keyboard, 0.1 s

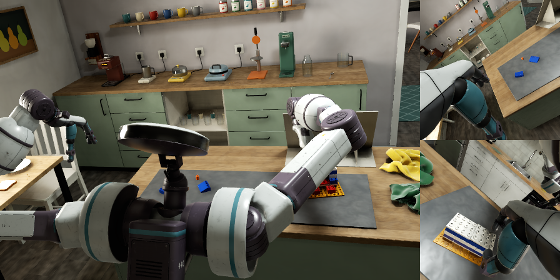R 322 837 1441, 0 100 1, -5 1 -100, 31, tips 23 23 136, 24 94 138, 9 54 93. L -558 567 1274, 0 100 0, -29 0 -96, 119, tips 21 14 152, 30 -130 154, 6 -130 154. Base. Camera 962, -5 42 90, 99 13 0

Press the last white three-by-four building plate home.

R> d3 f1 w7 x2
